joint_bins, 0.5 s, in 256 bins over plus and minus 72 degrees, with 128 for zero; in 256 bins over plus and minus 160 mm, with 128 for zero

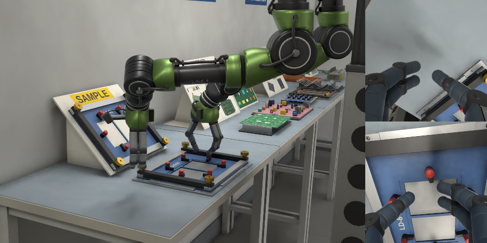R joints -38 -13 90 -32 -48 -126, 367 -50 49, 0 0 -100, -100 0 0, 31, tips 0 -25 146, 12 23 147, -12 24 147. L joints 25 -11 96 40 -78 96, 400 290 96, 1 0 -100, 60 -80 0, 16, tips 0 17 146, 12 -16 146, -12 -16 147. Torso joints 825. Base. Camera -228 1308 468, 43 -88 -22, -89 -45 3

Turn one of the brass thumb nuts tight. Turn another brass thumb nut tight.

128 130 120 125 133 133 62 128 128 128 128 128 128 128 128 128 128 128 128 128 128 128 32 128 128 128 128 128 128 128 128 128 128 128 128 128
